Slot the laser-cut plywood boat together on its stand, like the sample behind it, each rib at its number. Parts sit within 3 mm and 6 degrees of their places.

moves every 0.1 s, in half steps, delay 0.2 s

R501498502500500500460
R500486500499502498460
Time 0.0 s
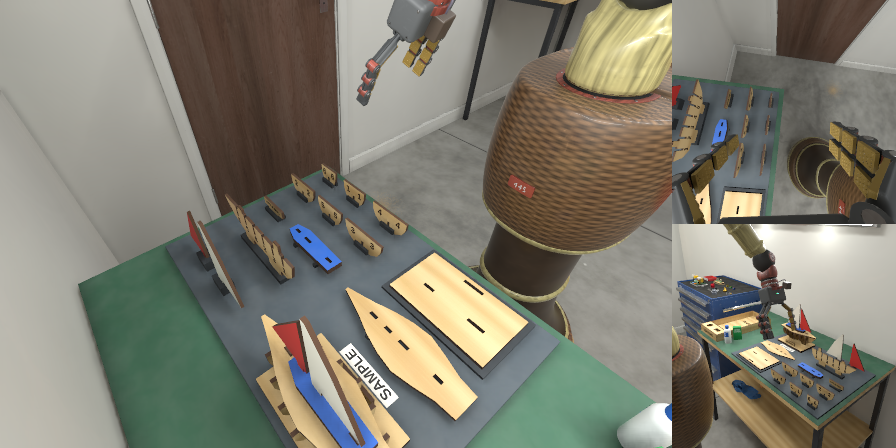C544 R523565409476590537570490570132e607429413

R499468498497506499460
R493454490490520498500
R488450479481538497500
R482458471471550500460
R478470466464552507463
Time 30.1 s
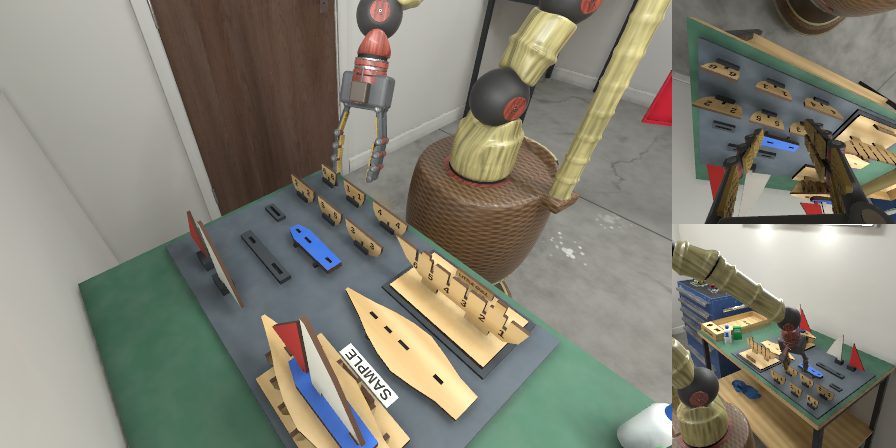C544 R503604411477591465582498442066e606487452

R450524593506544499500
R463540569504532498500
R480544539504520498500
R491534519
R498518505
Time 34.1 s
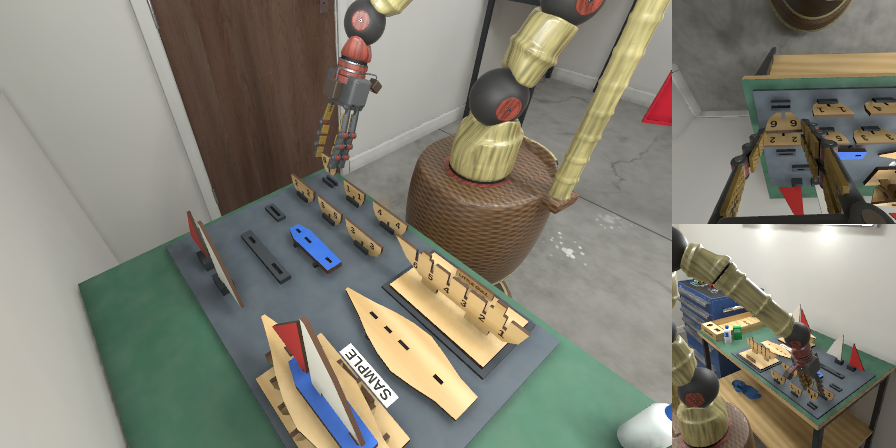C544 R494607426470592474565500424054e602487450

R552450400499442498500
R554470397497438499500
R556486396497436499500
R556492396495436498500
R558496395497438497500
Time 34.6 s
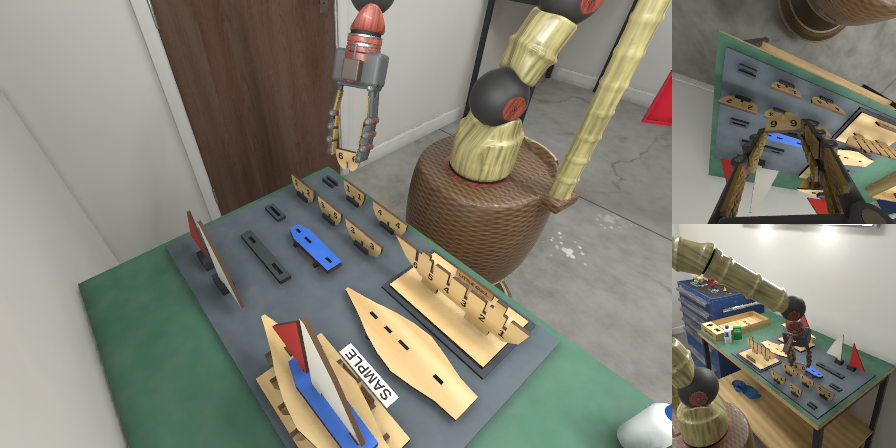C544 R507595402485592465593501463054e607487453

R559498397497438499500
R559498397497438499500
R559498397495438498500
R557498398497438497500
R556498400497438499500
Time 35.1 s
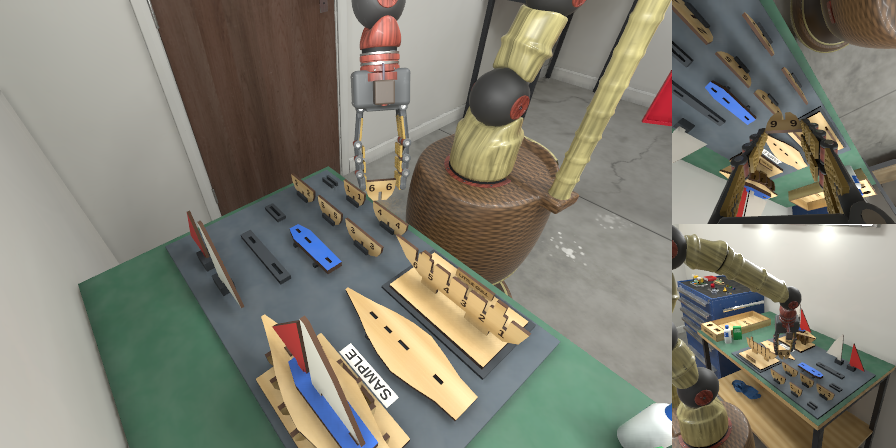C544 R522595375507592462599500517054e596486451

R553500408497442499500
R546502422497452499500
R532510449497468497500
R517516475497482497500
R506514493
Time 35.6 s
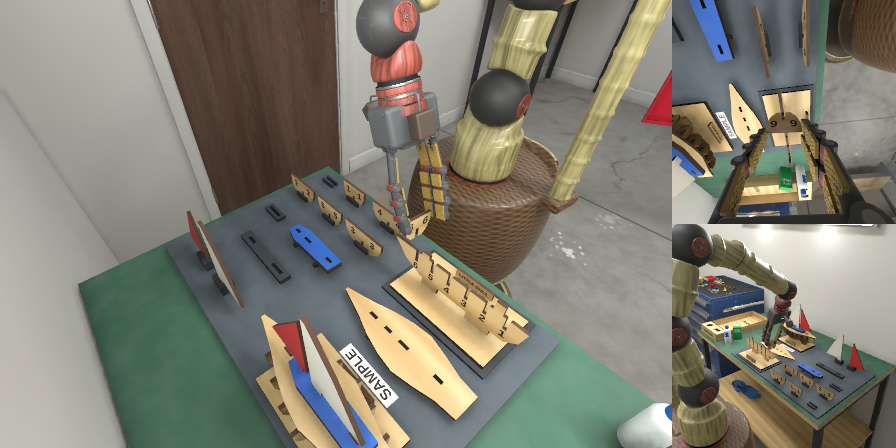C544 R533596353523592469582499558054e584487441

R502502499498498501500
R501498502
hold
hold
R500504504
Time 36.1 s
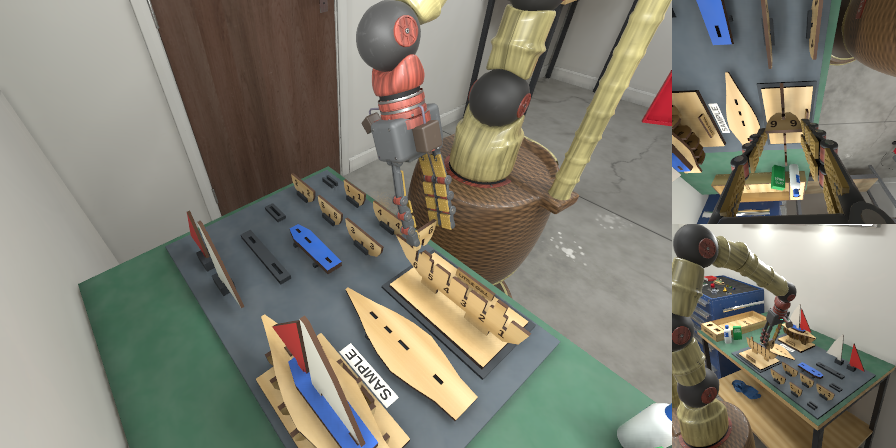C544 R534598352524592469580500561054e583487439

R500510504
R502518504501500502500
R502524504
R502526504
R502524504
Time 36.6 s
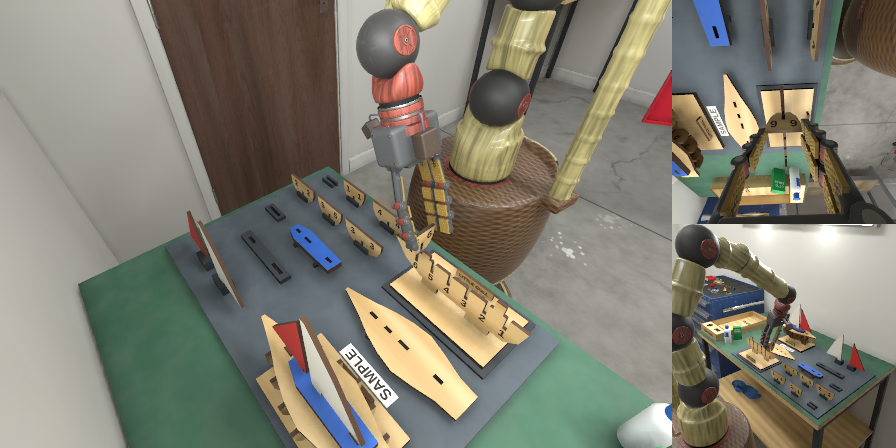C544 R534603352524592469580500561054e582488438

R501520502
R501514502
R501510502
R503508501
hold
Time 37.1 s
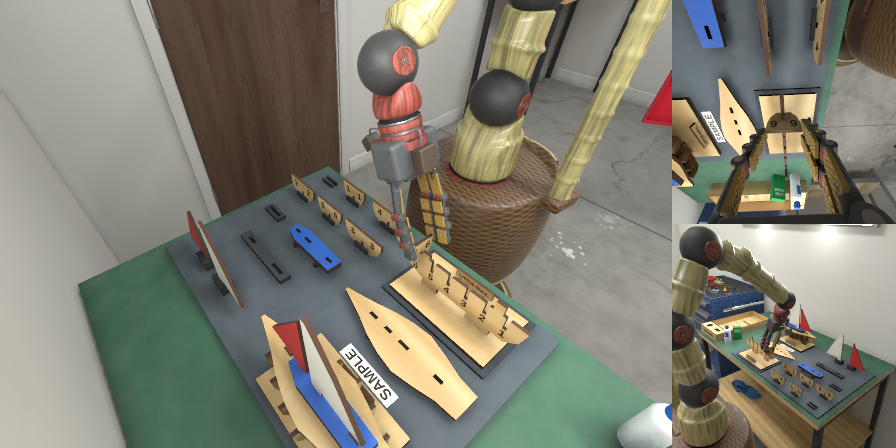C544 R534607352524592469580500561054e580489436

hold
R501510502
R501518502
R501524502
R501518502497500499500
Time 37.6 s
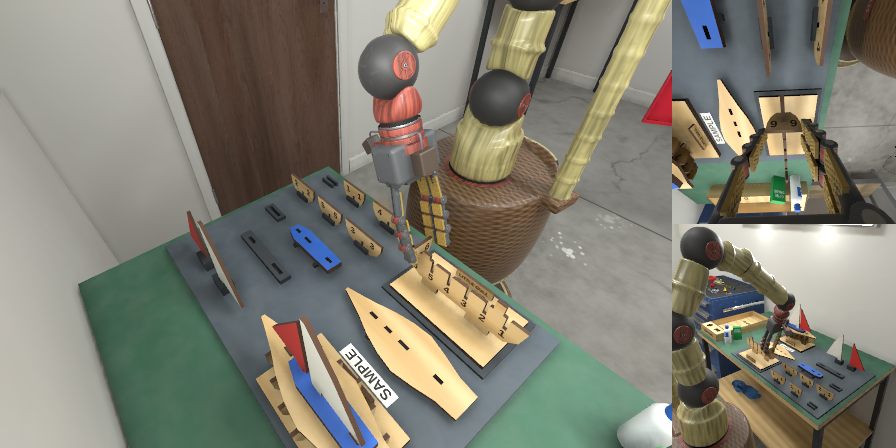C544 R534610352524592469580500561054e579489435

R502514504
R502508504
R502500504
R501498502
hold
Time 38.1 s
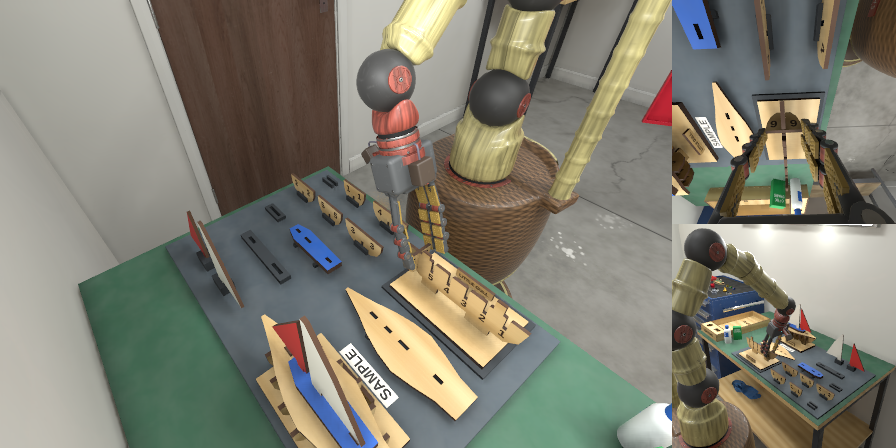C544 R534612352524592468580500561054e578490434

hold
R501498502500500500514
hold
hold
hold
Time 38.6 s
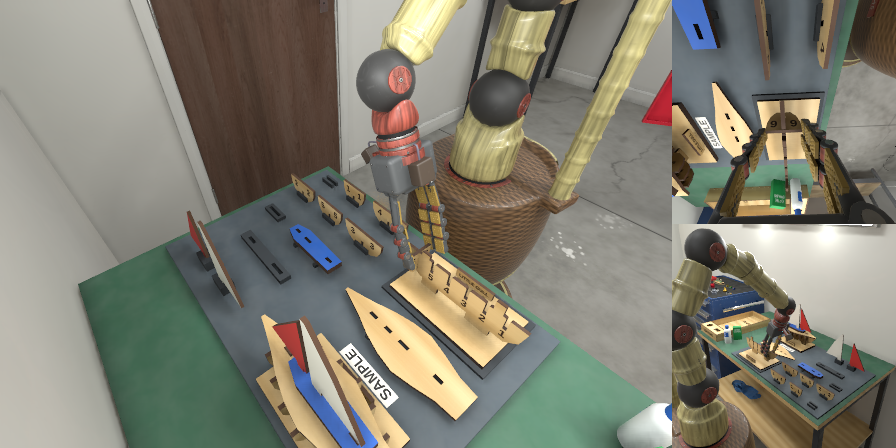C544 R534612352524592469580500561055e578490434

hold
hold
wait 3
R502496504
R500496504
hold
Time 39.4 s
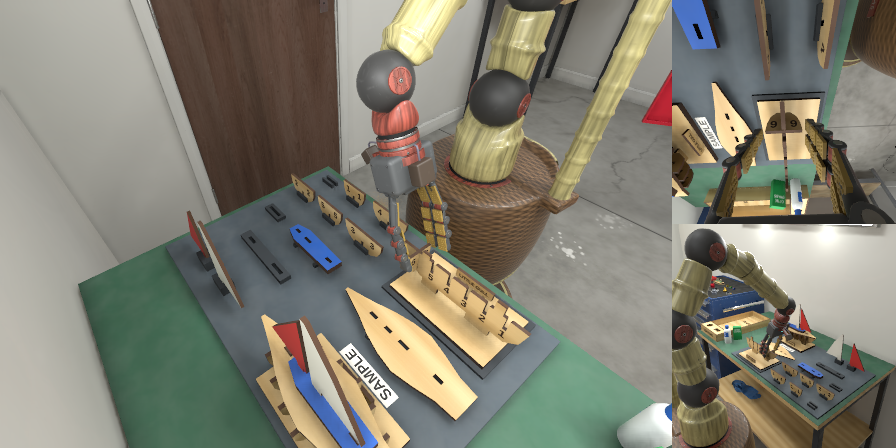C544 R534613352524592469580500561068e578490434

hold
R501496502
hold
R501494502500500500517
R500478504
R497462508500504500500
R480460524498522501500
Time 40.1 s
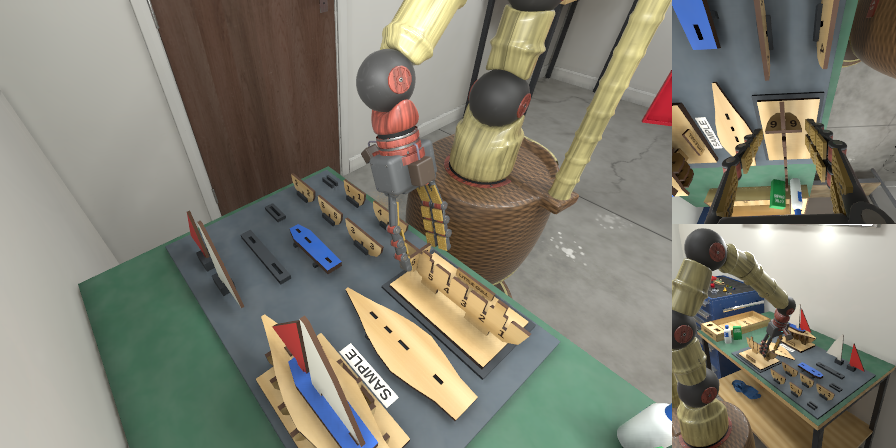C544 R534612352524592469580500561068e579490435

R464472542498542501500
R454486554500554500500
R450494555500556500500
R449498553500556500500
R450498555500556500500
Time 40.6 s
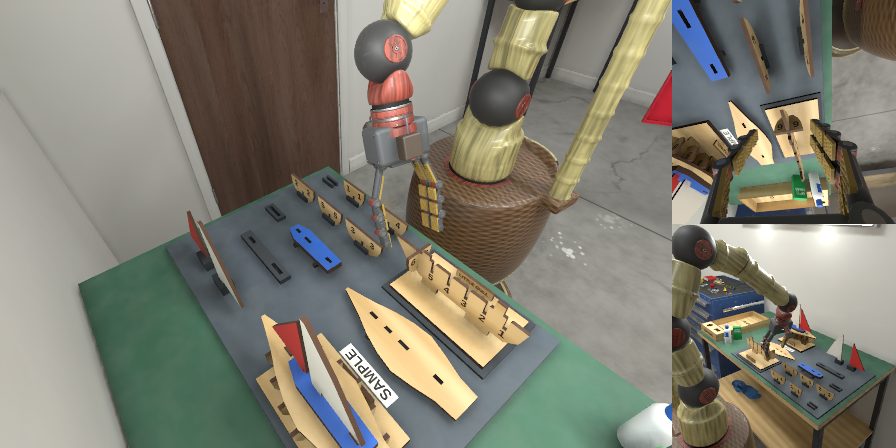C544 R525605362512591461596500529085e586487444

R450498555503556501500
R448496556503556501500
R450498555501556502500
R450498555501558502500
R451498557500558500500
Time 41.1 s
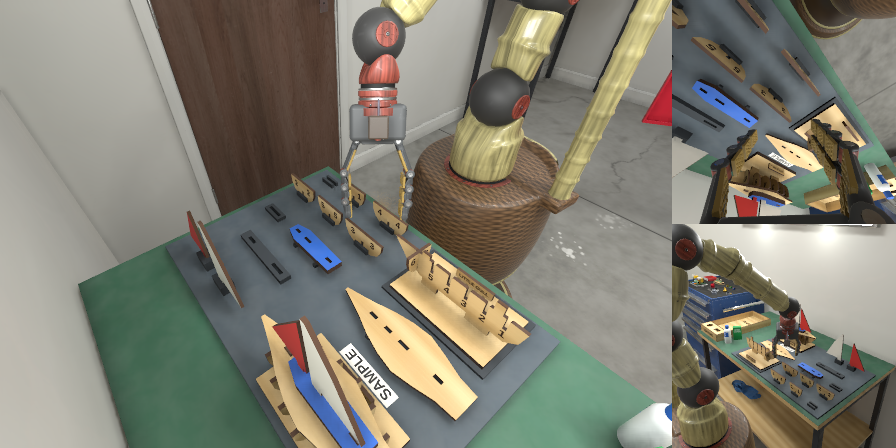C544 R513605374494592460599499485085e592487449

R449498558500556500500
R449502558501556502500
R450508555503554501500
R459524549503550501500
R466538542503542501500
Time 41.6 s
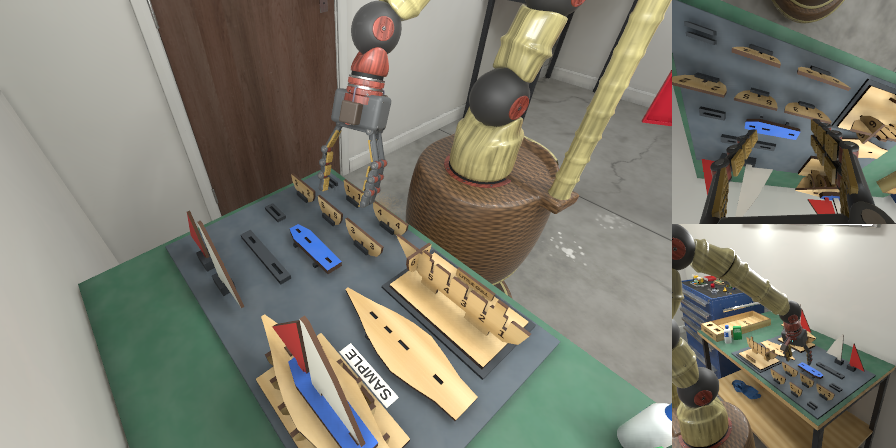C544 R500606389475591467579499438085e595486450

R478538525501526502500
R491530513
R499516507500502500500
R502504504
hold
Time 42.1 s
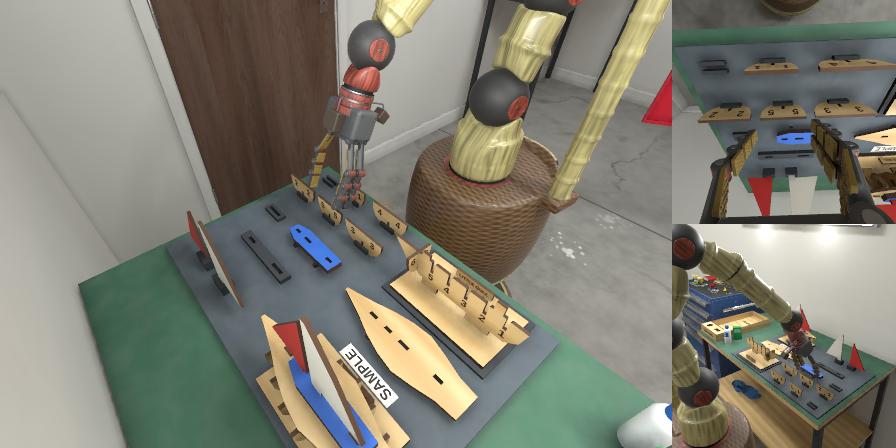C544 R493615396468592475561499421085e589487447

hold
R501504502
R503510501
R503514501
R501512502
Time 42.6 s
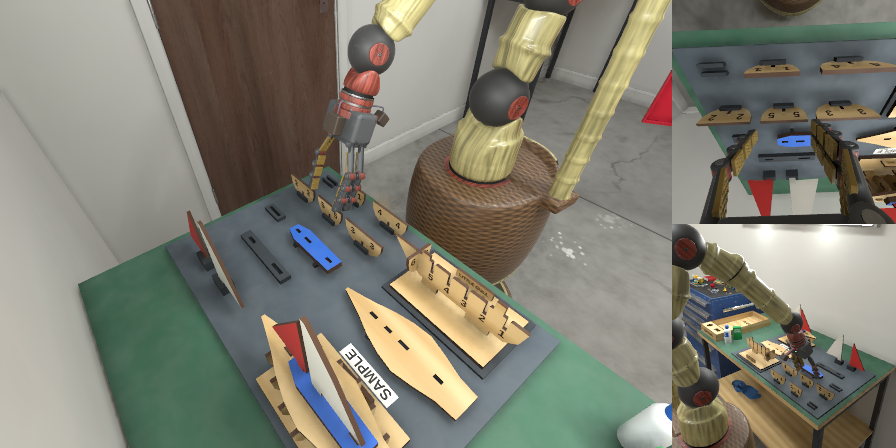C544 R493616396468592475561499421085e588487447

R501510502
R501510502
R501510502
R501508502
R501504502
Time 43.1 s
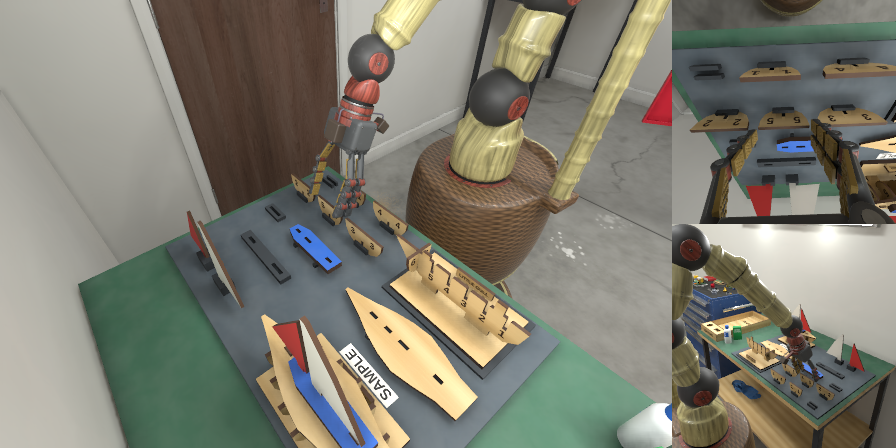C544 R493619396468592475561500421085e586488446

hold
hold
hold
R501496502500500500485
hold
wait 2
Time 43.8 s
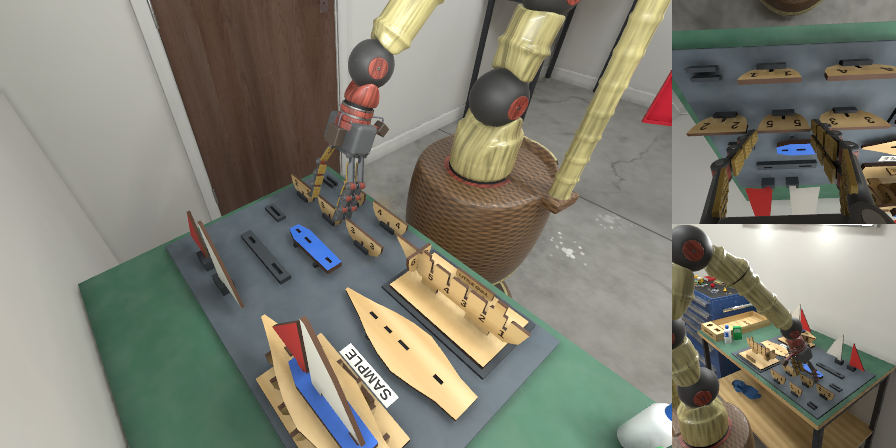C544 R493620396468592475561500421085e586488446

hold
hold
hold
hold
hold
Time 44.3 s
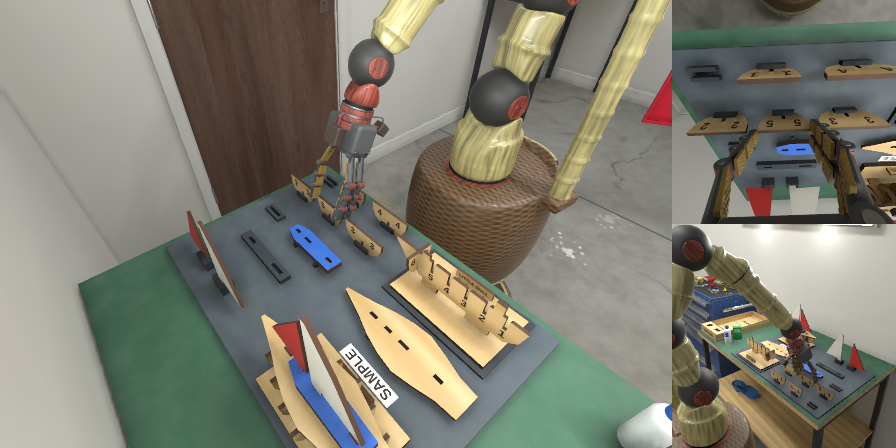C544 R493620396468592475561500421080e586488446

hold
R501478502
R504454500
R512422492500492500500
R522404481500480500500
R535408460500464500500
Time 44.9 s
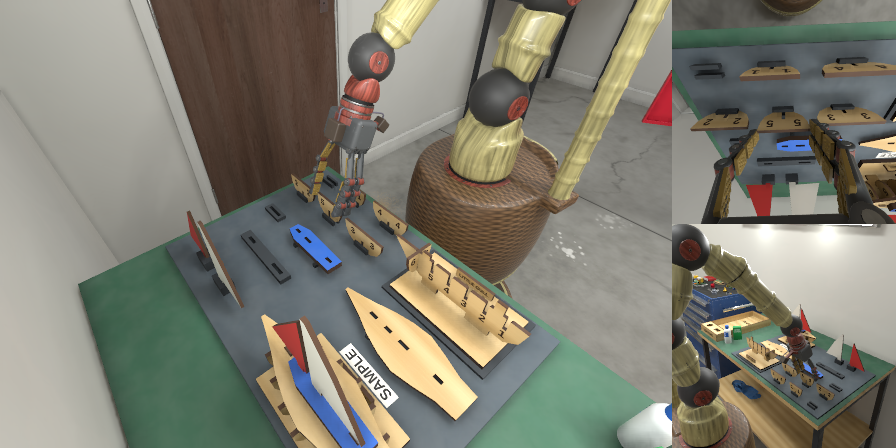C544 R494615395468592475561500421080e591486448

R548426446500450500500
R555450436499442498500
R558466434499440498500
R560480434497440499500
R561486435497440499500
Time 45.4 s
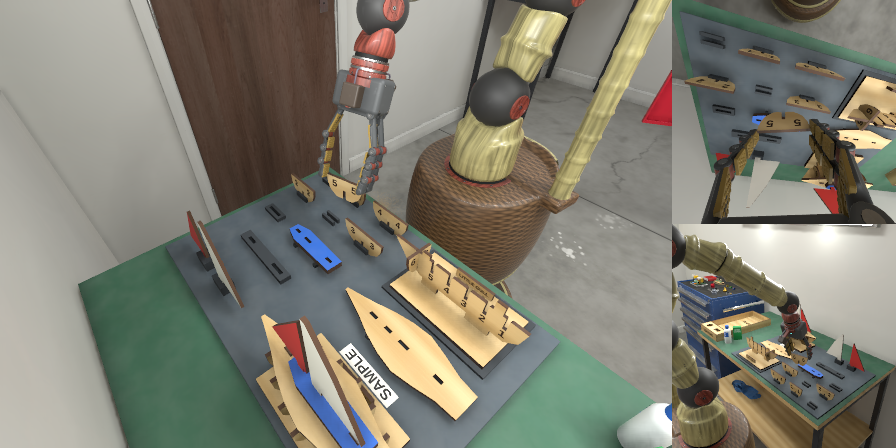C544 R505596383479592466586501449080e599485453

R561492435497440499500
R561496435497440499500
R561498435497440499500
R562496437499438498500
R562496437499438498500
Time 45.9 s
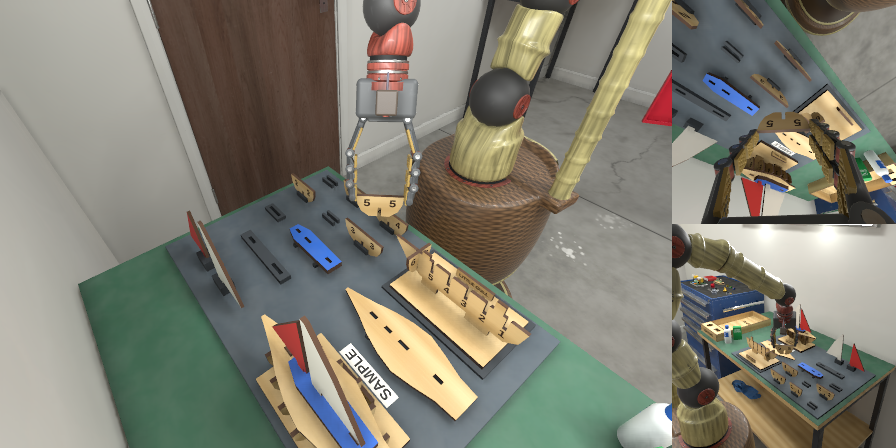C544 R522594364501592460600501505080e594485450

R560498438499440498500
R558500439497442497500
R554502445497448497500
R537510461497462499500
R520516482497480499500
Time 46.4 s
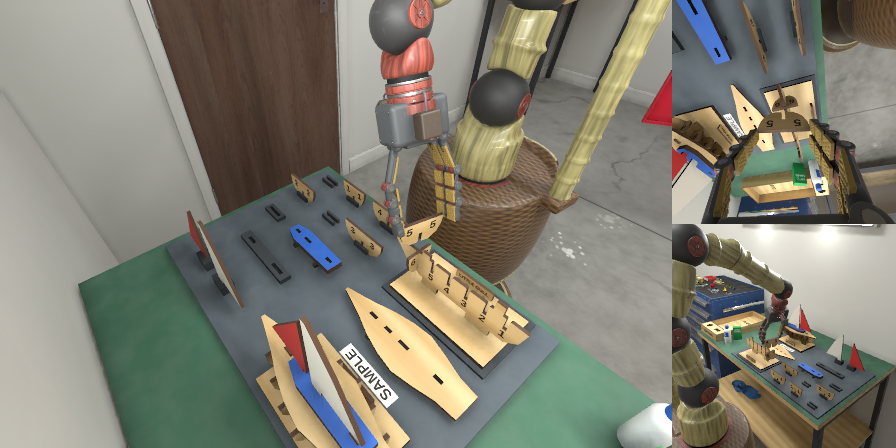C544 R536595348521592466585500553080e585486441

R509512496497492499500
hold
R501496502
hold
R501498502
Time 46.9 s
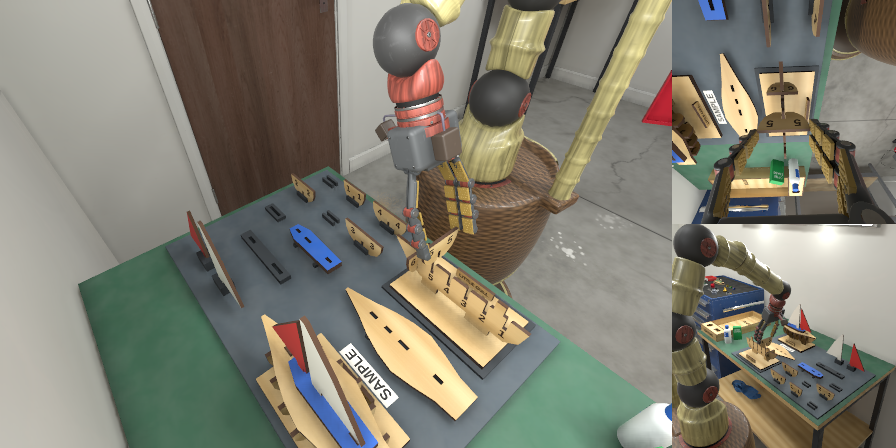C544 R539597346525591468579500561080e583487438

R501504502
R499512503
R499518503502500499500
R499522503
R501524502
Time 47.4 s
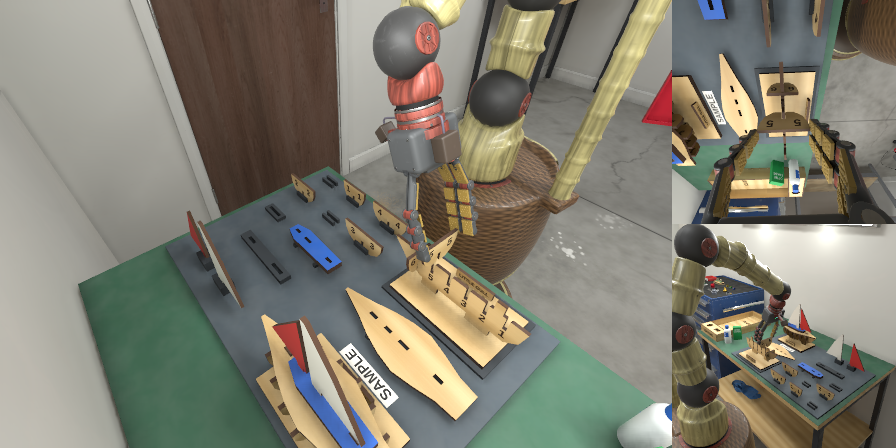C544 R539599345525591468579500561080e582487437

R502524504
R502520504
R502516504
R501510502
R503508501
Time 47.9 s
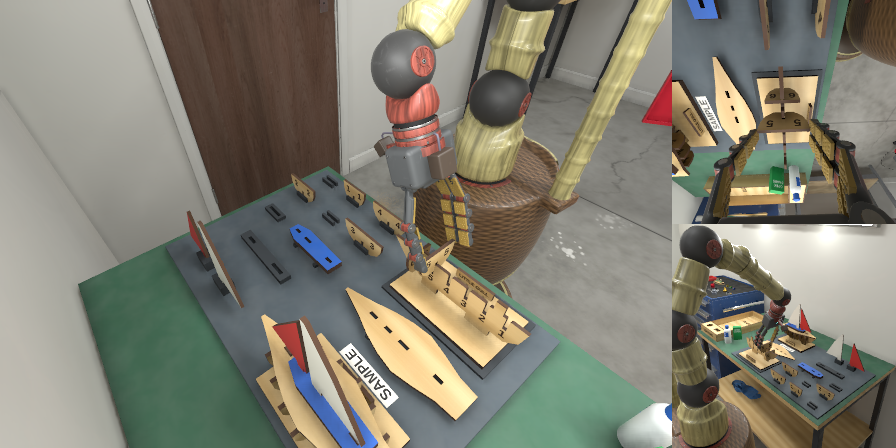C544 R539605345525592468579499561080e580488434

hold
hold
hold
R501506502498500501500
R500514504
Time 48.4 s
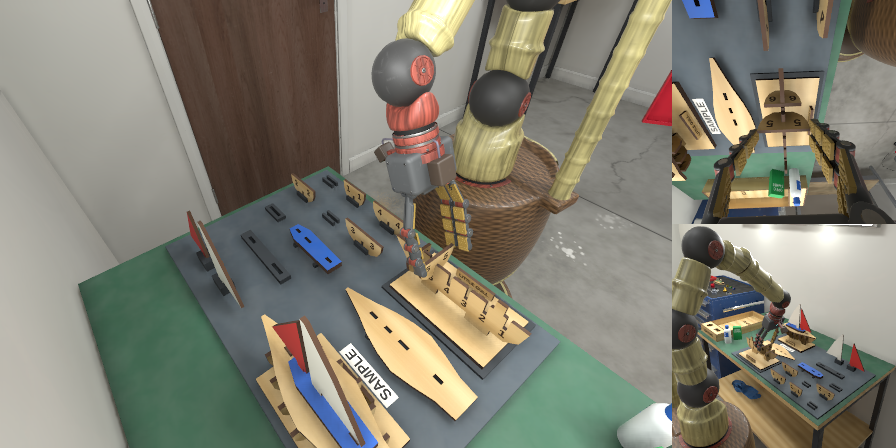C544 R539607345525592469579500561080e580489434

R500520504
R499520503499502498500
R501516502
R502510504
R502500504
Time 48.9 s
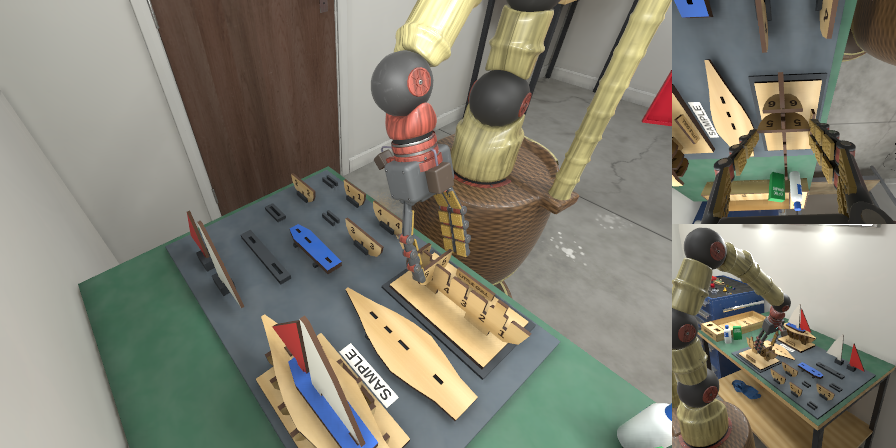C544 R539612345525591468580500561080e578490432

R502496504
hold
hold
R499496503500500500514
hold
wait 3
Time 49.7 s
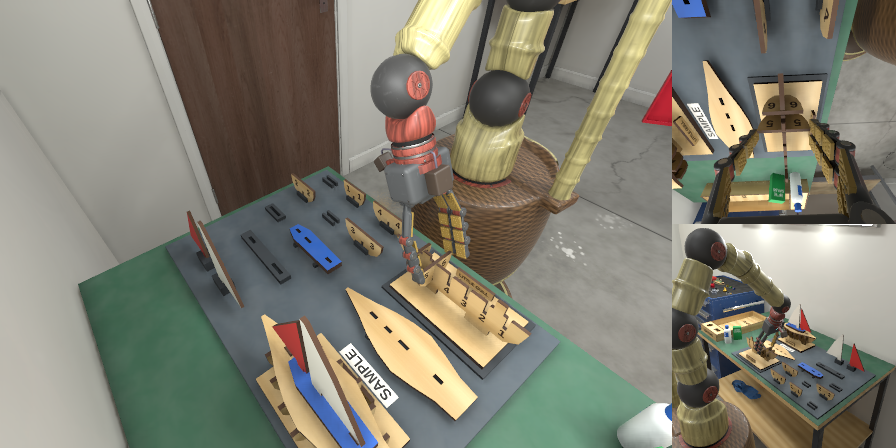C544 R539612345525591468580500561080e578490433

R501496502
hold
hold
hold
hold
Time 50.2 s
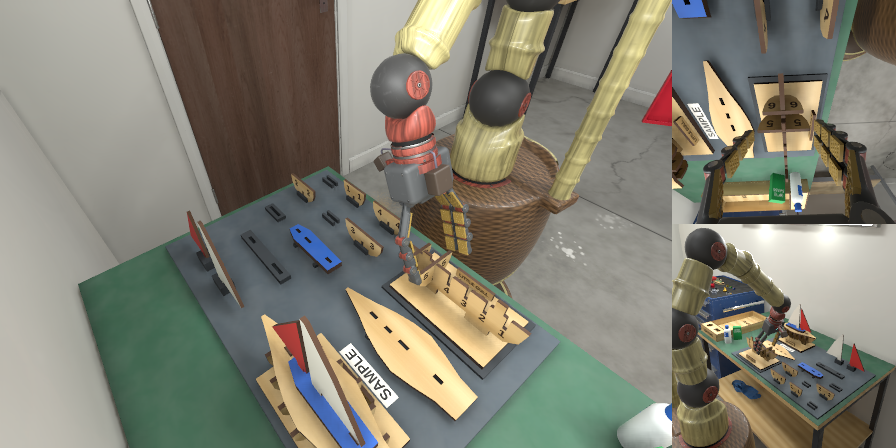C544 R539612345525591468580500561094e578490432

R502478504500500500516
R499462507500504500500
R493460523498522501500
R488474541500542500500
R484484551500552500500e540486550
R482492552501554502500e540488546
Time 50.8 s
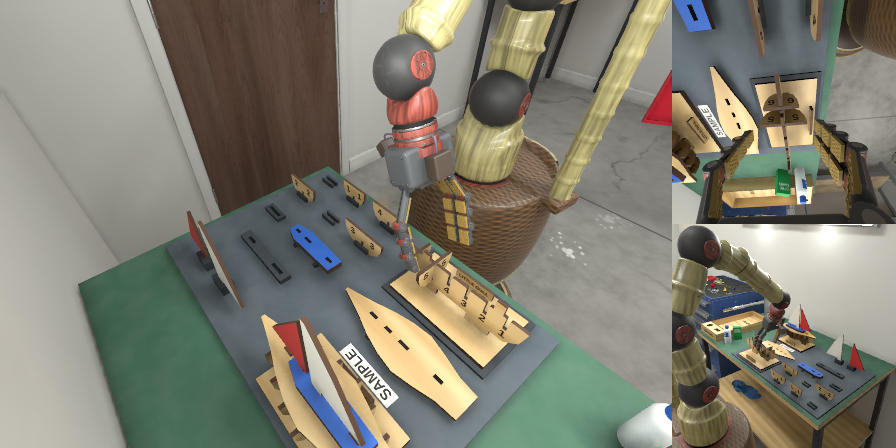C544 R537605351518591463590500544105e584488440

R482498552503556501500e539492544
R482500552502556499500e540496541
R482496552502556499500e539496537
R482496552503556501500
R482496552503556501500
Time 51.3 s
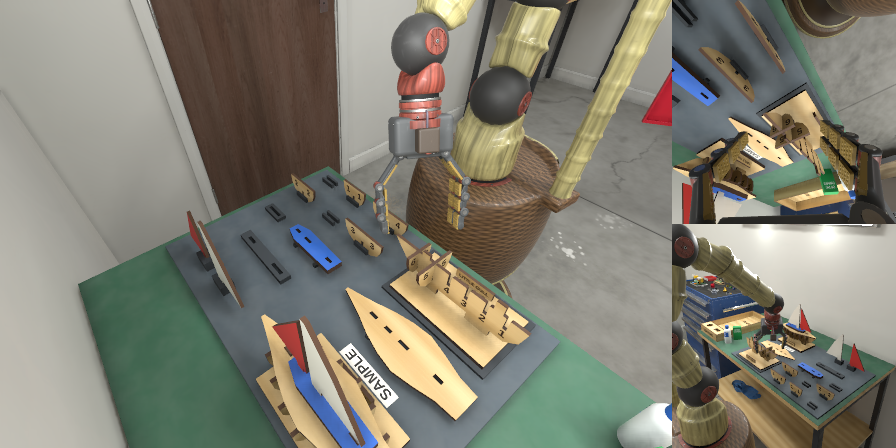C544 R532605364498591460600499494111e595486451

R483498554503554501500
R482498552503554501500
R482502552502556499500
R482508552502556499500
R483516554502554499500
